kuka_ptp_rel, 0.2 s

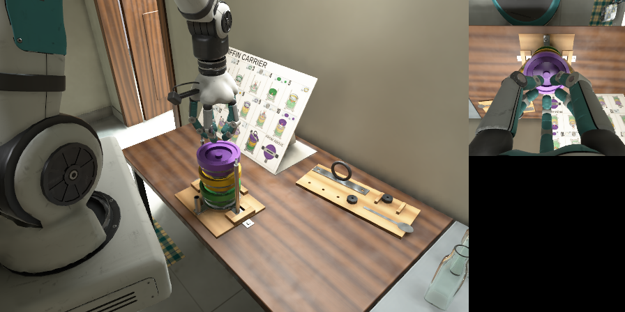R joints -38 14 125 0 41 -10, 388 263 980, 0 0 -100, 67 75 0, 29, tips 0 -22 147, 22 -7 147, 14 18 147, -13 18 147, -22 -7 147. Torso joints 708. Base. Camera 133 -368 1384, 35 74 -57, 89 -45 -3

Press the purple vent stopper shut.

PTP_REL {A1 0.01, A2 3.59, A3 0.56, A4 0.03, A5 -4.15, A6 -0.05}
GRIP(15.1)
SET_thumb({thumb_x 0.0, thumb_y 6.7, thumb_z -3.9})
SET_index({index_x -9.1, index_y 3.6, index_z -4.9})
SET_middle({middle_x -5.2, middle_y -7.6, middle_z -4.9})
SET_ring({ring_x 5.6, ring_y -8.2, ring_z -5.8})
SET_little({little_x 8.5, little_y 3.0, little_z -5.1})
